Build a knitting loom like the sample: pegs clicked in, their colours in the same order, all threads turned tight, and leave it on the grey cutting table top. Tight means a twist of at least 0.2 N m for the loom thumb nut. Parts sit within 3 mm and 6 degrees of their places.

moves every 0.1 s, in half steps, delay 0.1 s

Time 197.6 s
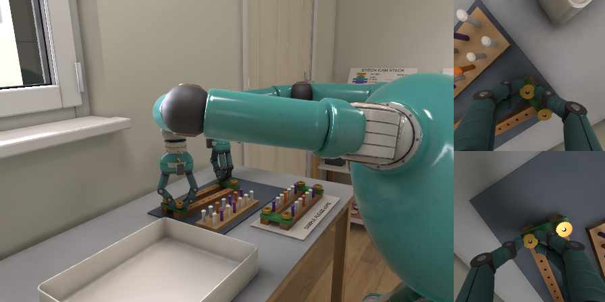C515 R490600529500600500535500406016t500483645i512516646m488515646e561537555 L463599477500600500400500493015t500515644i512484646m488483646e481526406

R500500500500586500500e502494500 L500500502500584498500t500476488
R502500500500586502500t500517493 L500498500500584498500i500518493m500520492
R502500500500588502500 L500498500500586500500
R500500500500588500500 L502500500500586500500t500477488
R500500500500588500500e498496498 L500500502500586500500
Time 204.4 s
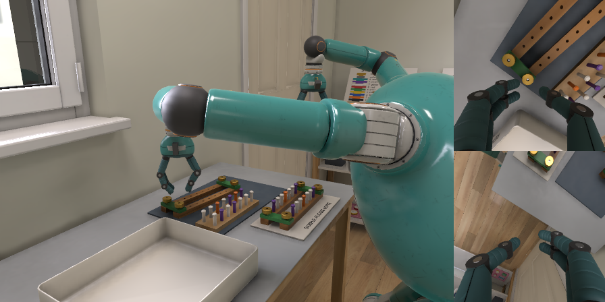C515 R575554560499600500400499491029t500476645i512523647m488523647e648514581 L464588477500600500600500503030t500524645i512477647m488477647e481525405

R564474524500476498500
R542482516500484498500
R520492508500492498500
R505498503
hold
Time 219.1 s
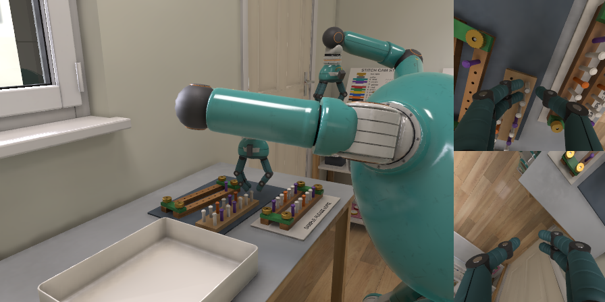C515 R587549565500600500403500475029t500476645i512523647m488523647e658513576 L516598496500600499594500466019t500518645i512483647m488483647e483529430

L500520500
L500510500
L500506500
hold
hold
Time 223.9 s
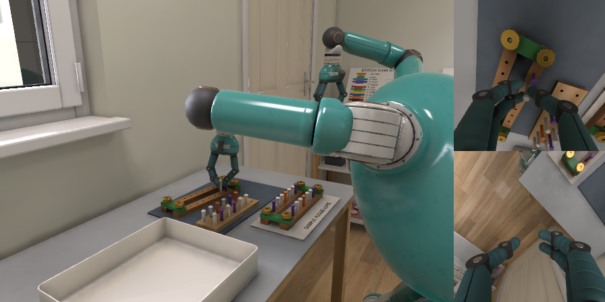C515 R587549565500600500403500475029t500476645i512523647m488523647e658513577 L493597510492600494594505466003t500506645i512483647m488488647e487530440

L500506500
hold
hold
hold
L500502500
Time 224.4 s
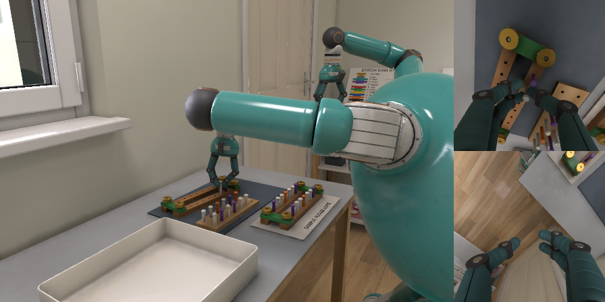C515 R587549565500600500403500475029t500476645i512523647m488523647e658513577 L493598510492600494594505466003t500505645i512483647m488488647e487530440

L500504500
L500506500
L500508500
L500510500
hold
L500508500
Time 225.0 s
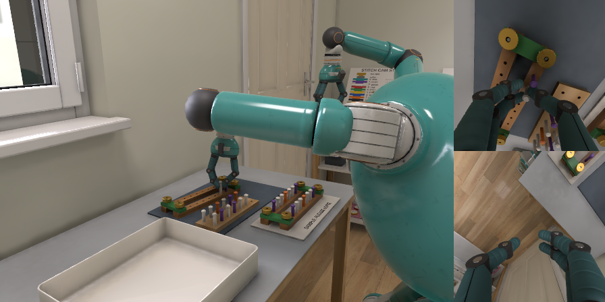C515 R587549565500600500403500475029t500476645i512523647m488523647e658513577 L493599510492600494594506466003t500505644i512483647m488488647e487531440

hold
hold
Lt500505500i500496500m500497500
Lt500504499
Lt500504499m500497499
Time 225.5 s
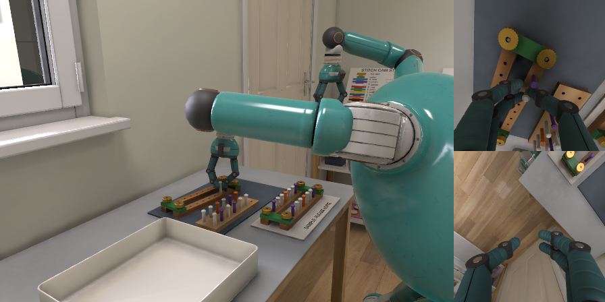C515 R587549565500600500403500475029t500476645i512523647m488523647e658513577 L493599510492600494594505466008t500508644i512480647m488486647e487531440

Lt500504499m500497499
Lt500507501m500496500
Lt500509502m500494501
hold
hold
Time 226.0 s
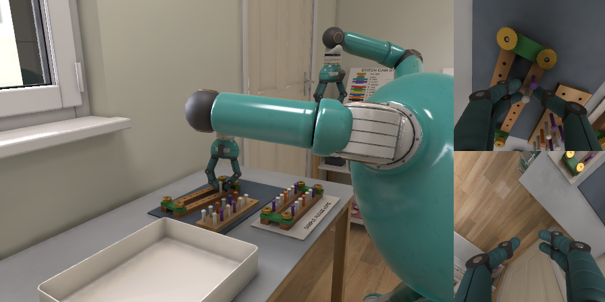C515 R587549565500600500403500475029t500476645i512523647m488523647e658513577 L493600510492600494594505466020t500517645i512479647m488480647e487531440

hold
Lm500499500
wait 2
L500478498503500493500t500502500i500502500m500502500e498482488
L496458499508500488500e494478479
L480460502508500490500
L468474502507500493500
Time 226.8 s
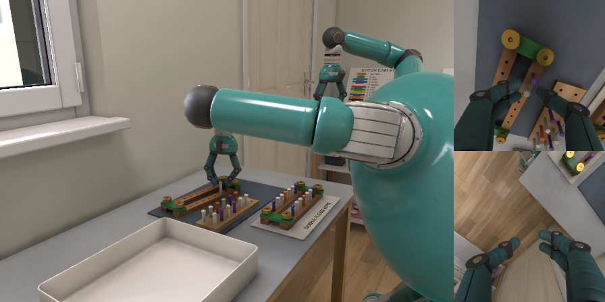C515 R587549565500600500403500475029t500476645i512523647m488523647e658513577 L492594510498600498594502466023t500520645i512480647m488480647e486528437

L468490502
L478506500
L490510500
L497508496
L499510496
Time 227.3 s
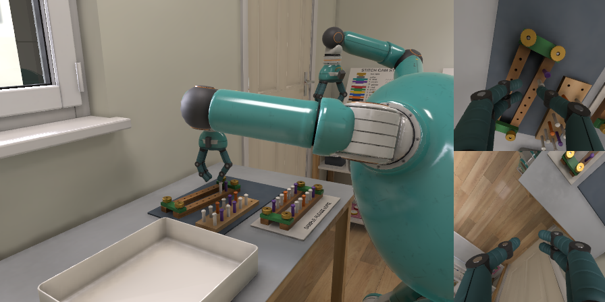C515 R587549565500600500403500475029t500476645i512523647m488523647e658513577 L486593510500600500594500466022t500520645i512481647m488481647e485529436

L499512496
L500514498t500501501
L502516498t500502502
L502518498t500503502
L502520498t500505503
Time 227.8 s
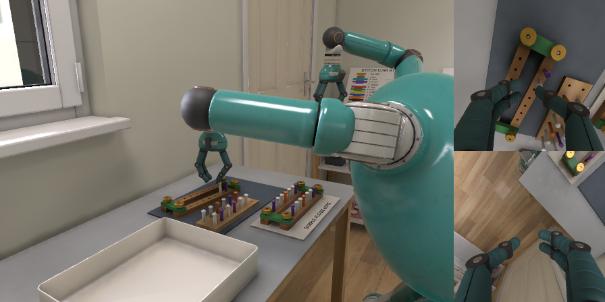C515 R588549565500600500403500475029t500476645i512523647m488523647e658513576 L486593510500600501594500466018t500516644i512481647m488481647e485529435

Lt500506503
Lt500508504
Lt500509504
Lt500510504
Lt500510504
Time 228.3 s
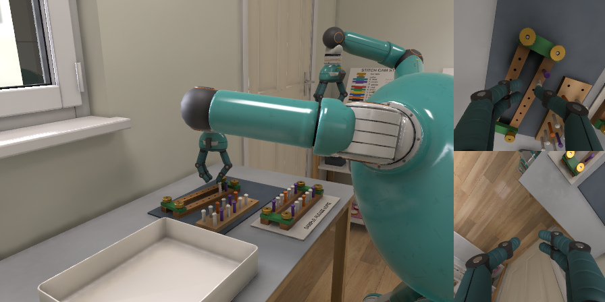C515 R588549565500600500403500475029t500476645i512523647m488523647e658513577 L486593510500600501594500466019t500516644i512481647m488481647e485529436

Lt500510504
hold
Lt500506502
hold
Lt500501501i500502500m500502500
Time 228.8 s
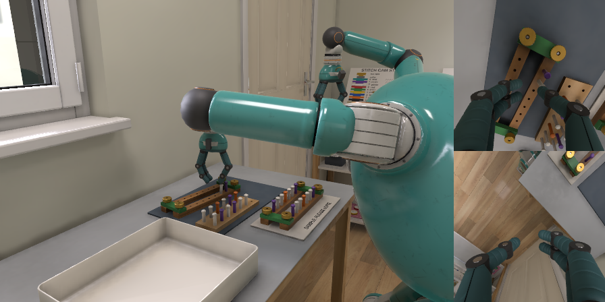C515 R588549565500600500403500475029t500476645i512523647m488523647e658513577 L486594510500600501594500466024t500522647i512481647m488481647e485530436

L507500493498498500500t500499500
L515482485498496500500
L538478466500490502500t500499499
L564488444500482502500t500498499
L571500439500478500500t500498499
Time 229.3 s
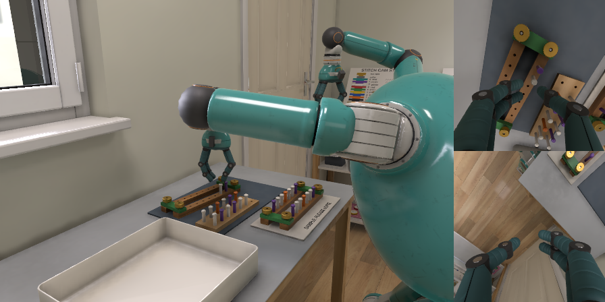C515 R587549565500600500403500475029t500476645i512523647m488523647e658513577 L493591504500600500596500472021t500521646i512483646m488483647e484527429

L563504447500480500500
L540510467500488498500
L516516487500496498500
L504514497e500500500
hold
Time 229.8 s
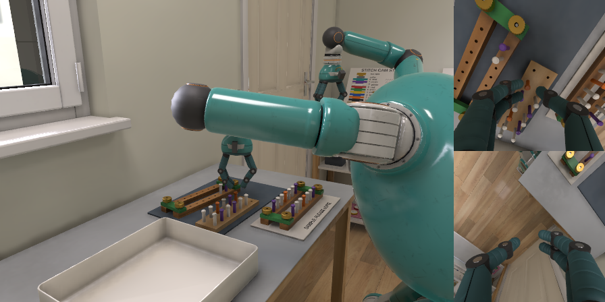C515 R587549565500600500403500475029t500476645i512523647m488523647e658513576 L504594495500600500599500483019t500519646i512483646m488483647e482527424

L500502502
hold
hold
hold
L500518498
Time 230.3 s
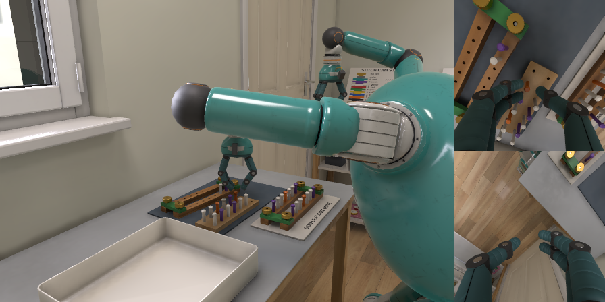C515 R587549565500600500403500475029t500476645i512523647m488523647e658513576 L504594495500600500599500483019t500519646i512483646m488483647e482526424

L500536498
L500534500
L498520502
L500510500
hold
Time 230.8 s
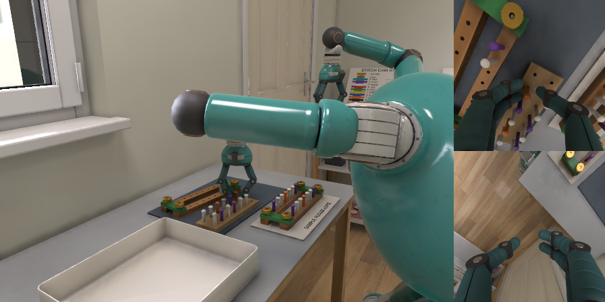C515 R587549565500600500403500475029t500476645i512523647m488523647e658513576 L504601495500600500599500483019t500519646i512483646m488483647e482530425

hold
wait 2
Lt500494500m500506499
hold
Lt500494500
L500502500t500493499m500505499
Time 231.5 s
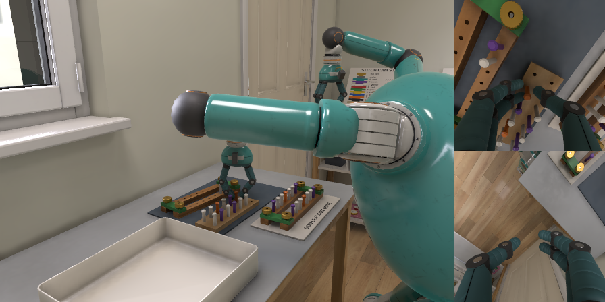C515 R587549565500600500403500475029t500476645i512523647m488523647e658513576 L504601495500600500599500483011t500514646i512483646m488488646e482530425

Lt500492498m500505499
Lm500505499
Lt500493498m500506499
Lt500492497m500506498
Lm500507497
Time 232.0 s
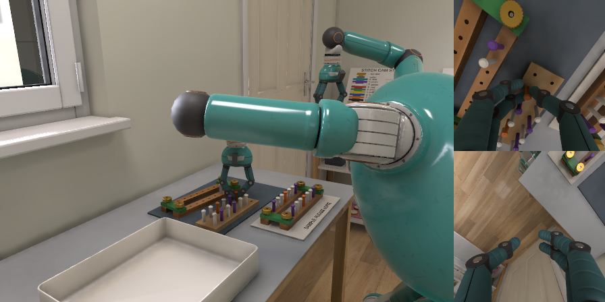C515 R587549565500600500403500475029t500476645i512523647m488523647e658513576 L504601495500600500599500483004t500507645i512483646m488489647e482530425

Lt500492497m500508497
hold
Lm500508497
L500498500
L500488500
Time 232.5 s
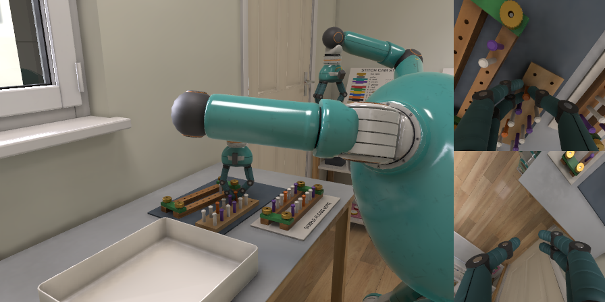C515 R587549565500600500403500475029t500476645i512523647m488523647e658513576 L504601495500600500599500483003t500506644i512483646m488489647e482530425

L500474500
L500454500
L494440501
L469440510497500505500
L442456518492500510500
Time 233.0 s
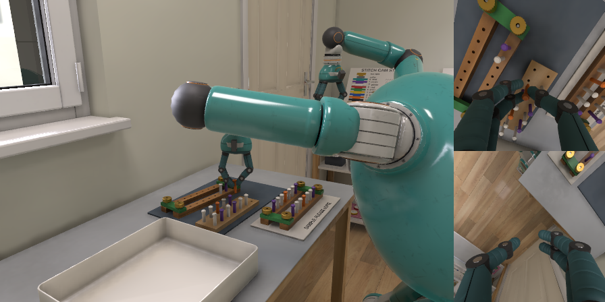C515 R587549565500600500403500475029t500476645i512523647m488523647e658513576 L501588495499600499599501483003t500505644i512483646m488488647e483524424

L421478524489500515500
L415500525489500515500e509492535
L440524516492500510500
L473540506497500507500
L490536502
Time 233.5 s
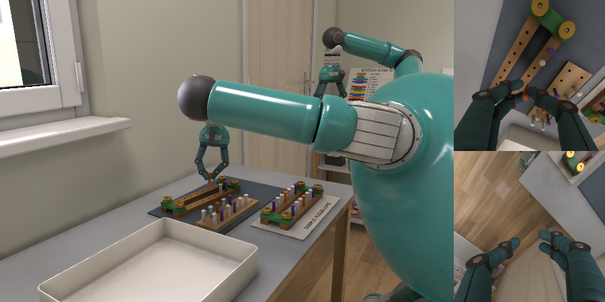C515 R587549565500600500403500475029t500476645i512523647m488523647e658513577 L484590500489599491598509483003t500505644i512483646m488488647e485524431

L498520500
L500508500
L500504500
hold
hold
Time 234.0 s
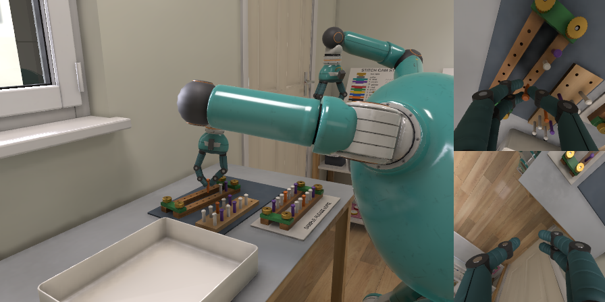C515 R587549565500600500403500475029t500476645i512523647m488523647e658513576 L484593500489599492598510483003t500505644i512483646m488488647e484526431

hold
L502512500502500498500
L504522499505500495500
L502520500
L500510500
L500506502
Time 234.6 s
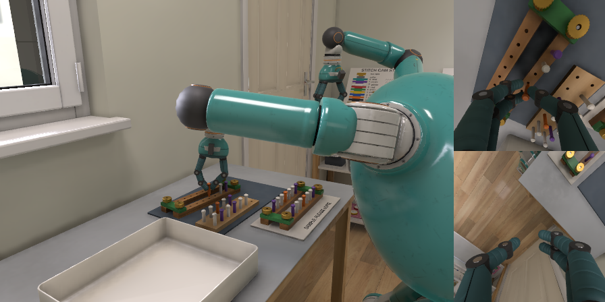C515 R587549565500600500403500475029t500476645i512523647m488523647e658513576 L484597500491599494598508483003t500505644i512483646m488488647e484528430

hold
hold
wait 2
L500504498
L500506498
L500508500
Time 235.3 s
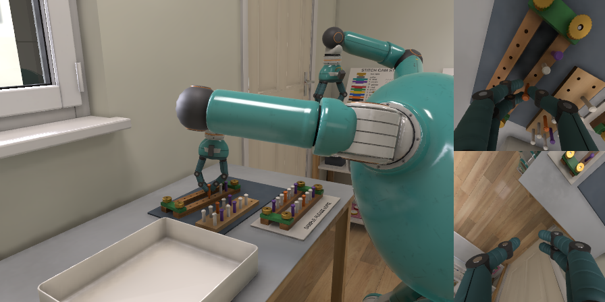C515 R587549565500600500403500475029t500476645i512523647m488523647e658513577 L484598500491599494598508483003t500505644i512483646m488488647e484529430

L500506500
L500506500
hold
hold
hold
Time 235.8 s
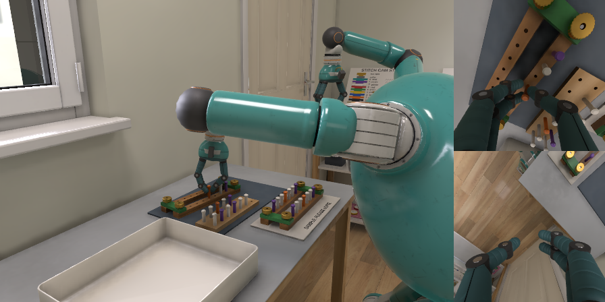C515 R587549565500600500403500475029t500476645i512523647m488523647e658513576 L484598500491599494598508483002t500505644i512483646m488488647e484529430

L500506498
L500508498
L500510498
L500510500
hold
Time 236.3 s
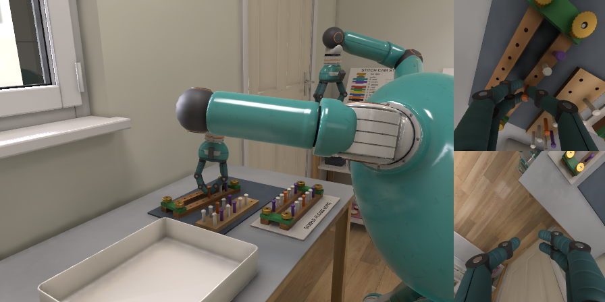C515 R587549565500600500403500475029t500476645i512523647m488523647e658513576 L484599500491599494598508483002t500504644i512483646m488488647e484529430

hold
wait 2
Lt500505499i500496500m500497499
Lt500504499
Lt500504499m500497499
L500502500t500506501m500496500
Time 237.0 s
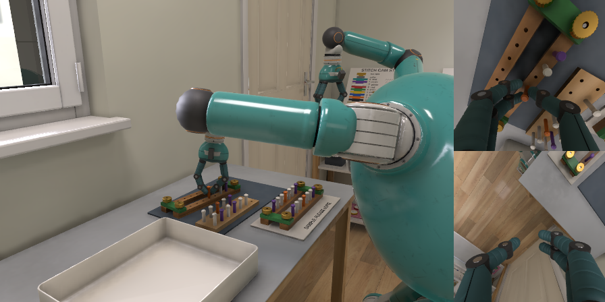C515 R587549565500600500403500475029t500476645i512523647m488523647e658513577 L484600500491599494598508483008t500508643i512480647m488486646e484530431

Lt500508502m500494501
Lt500509502m500494501
Lt500507502
hold
hold
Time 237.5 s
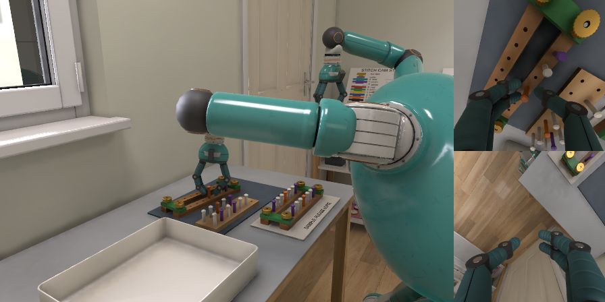C515 R587549565500600500403500475029t500476645i512523647m488523647e658513576 L484600500491599494598508483022t500518645i512479647m488479646e484530431

L500486500503500495500t500502500i500502500m500502500
L498470498506500491500
L494458499508500488500
L490458500508500488500
L476474501505500493500
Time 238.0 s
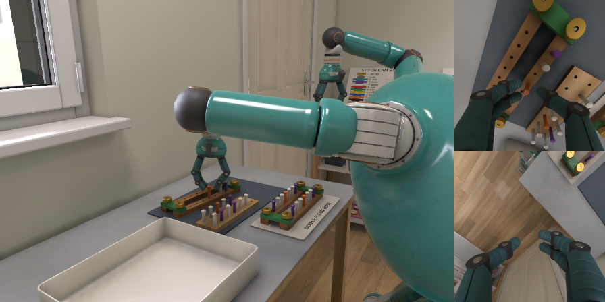C515 R587549565500600500403500475029t500476645i512523647m488523647e658513576 L483593500498600499599502483022t500520645i512481646m488481646e483528426

L464494501
L472508502
L486512501
L496510499500500500500
L499508496
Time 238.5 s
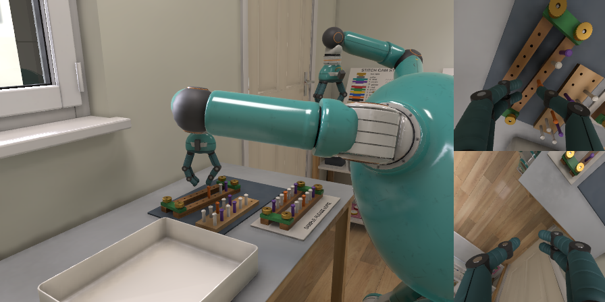C515 R587549565500600500403500475029t500476645i512523647m488523647e658513577 L477593500500600500599500483022t500520645i512481646m488481646e483529426

L501508496
L502512498
L502514498
L502516498
L500516498t500503502
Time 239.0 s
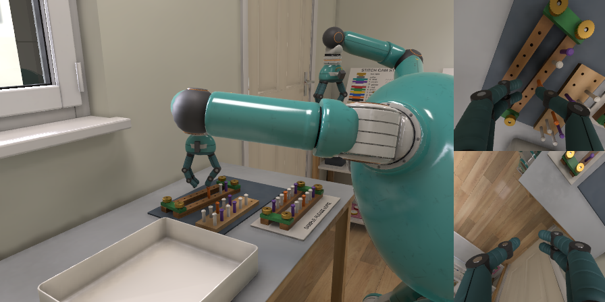C515 R588549565500600500403500475029t500476645i512523647m488523647e658513576 L478593500500600500599500483020t500518644i512481646m488481646e482529426

L500518498t500504502
Lt500505503
Lt500506503
Lt500507504
Lt500508504
Lt500509504
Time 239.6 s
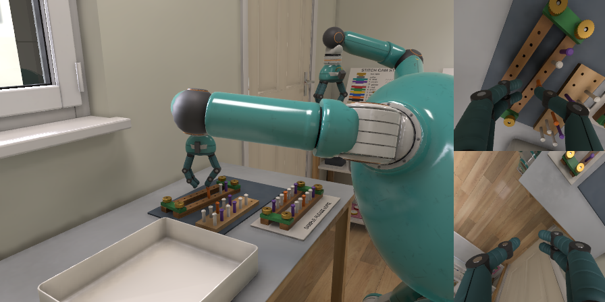C515 R588549565500600500403500475029t500476645i512523647m488523647e658513576 L478593500500600501599500483019t500517644i512481646m488481646e482529426

L502518498
Lt500506502
L504512497
hold
hold
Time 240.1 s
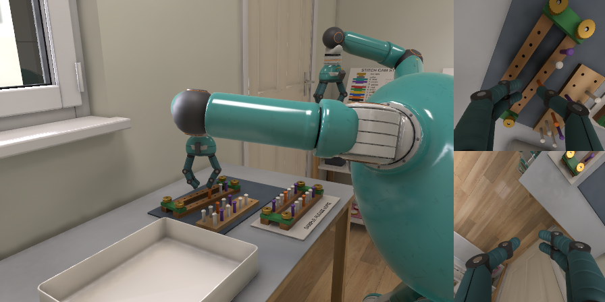C515 R588549565500600500403500475029t500476645i512523647m488523647e658513577 L478594500500600500599500483022t500520646i512481646m488481646e482530426

Lt500506501
hold
hold
L511494494498502500500t500502501
L526478489498504500500t500496499i500502499m500502499
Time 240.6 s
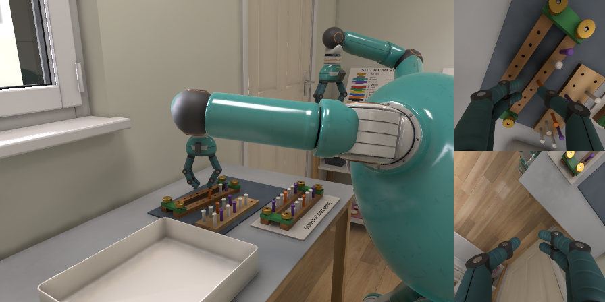C515 R587549565500600500403500475029t500476645i512523647m488523647e658513577 L478594500500600500599500483024t500522646i512481646m488481646e482529425

L556478483500508502500t500490497i500505499m500505499e500474480
L587490474502512500500t500486495i500508497m500508497
L602498469500516500500t500499500i500500501m500500501
L602502469500516500500t500505502
L589502474500514498500
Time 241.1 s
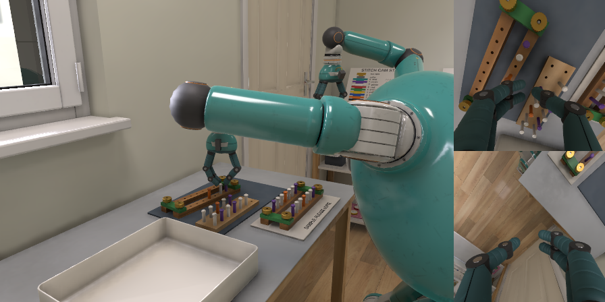C515 R587549565500600500403500475029t500476645i512523647m488523647e658513576 L499591493499600500596501472011t500514644i512485646m488485646e482525421

L571506478500510498500
L542512487500506498500
L516516497
L502512500
L500506500
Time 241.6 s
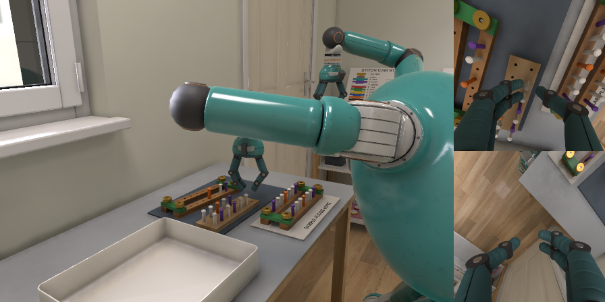C515 R587549565500600500403500475029t500476645i512523647m488523647e658513576 L512593489500600500594500466019t500519646i512483647m488483647e482526421

hold
hold
hold
L498518500
L498536500e499512504
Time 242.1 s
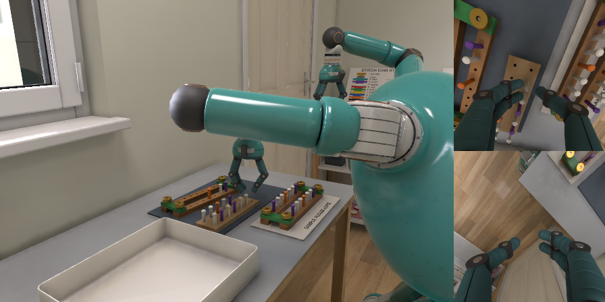C515 R587549565500600500403500475029t500476645i512523647m488523647e658513576 L512595489500600500594500466019t500519646i512483647m488483647e482527422

L498534500
L500520500
L500508500
L500504498
hold
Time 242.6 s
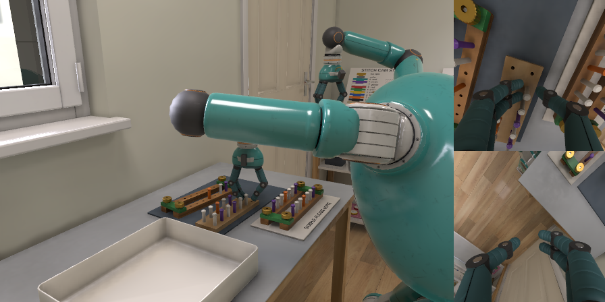C515 R587549565500600500403500475029t500476645i512523647m488523647e658513576 L511600489500600500594500466019t500519646i512483647m488483647e482529422

L500502500
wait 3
Lt500494500m500506499
hold
Lt500494499
Lt500493499m500506499
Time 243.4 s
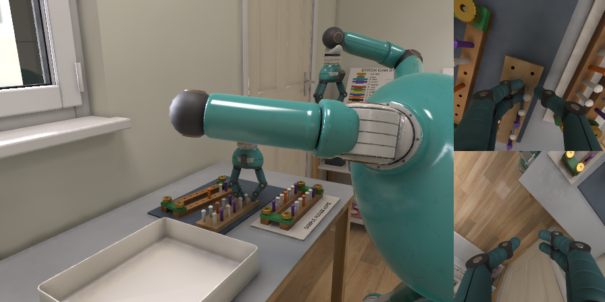C515 R587549565500600500403500475029t500476645i512523647m488523647e658513577 L511601489500600500594500466012t500514646i512483647m488488646e482529422

Lt500493499m500505499
Lt500494499m500506499
Lt500492498
Lt500491497m500507498
Lt500490496m500508497
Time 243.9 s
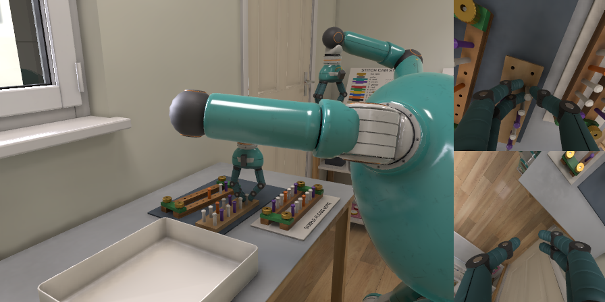C515 R587549565500600500403500475029t500476645i512523647m488523647e658513577 L511601489500600500594500466004t500507645i512483647m488489647e482529422

Lm500508497
Lt500492495
Lt500493495m500508497
L500498500
L500488500
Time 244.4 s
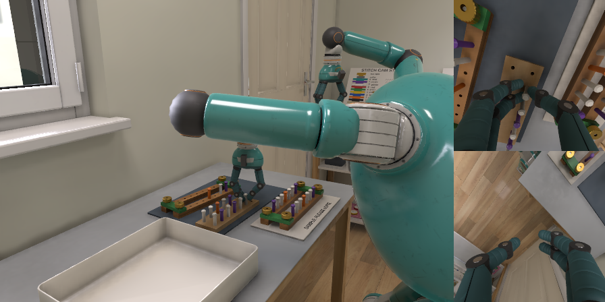C515 R587549565500600500403500475029t500476645i512523647m488523647e658513577 L511601489500600500594500466003t500505644i512483647m488488647e482529422

L500474500
L500454502
L496440503
L469442506497500505500
L439456510495500507500
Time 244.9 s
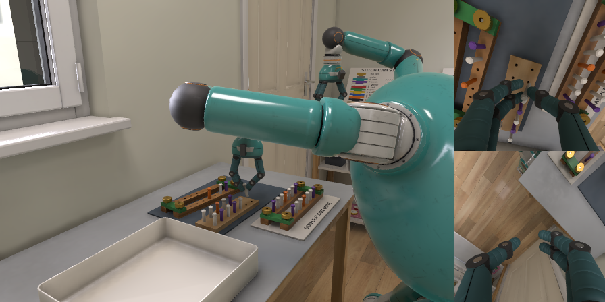C515 R587549565500600500403500475029t500476645i512523647m488523647e658513577 L510590490500600500594500466002t500504643i512483647m488488647e482523421

L418476517496500509500
L406494519494500511500e502496510
L404502519494500511500e503498516
L410506518496500511500e502502518
L437524513498500509500
